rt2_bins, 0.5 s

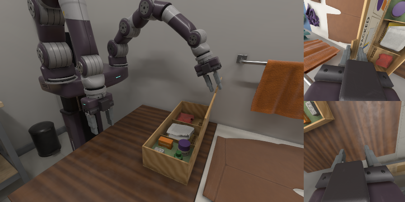R 334 -229 226, 4 0 -100, -12 -99 -1, 60. L 665 126 328, 47 1 -88, -88 -2 -47, 26. Base. Camera 723 -531 532, -46 79 -41, 87 50 -1

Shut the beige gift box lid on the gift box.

0 128 128 128 128 128 128 91 108 128 128 126 123 128 196 128 128 128
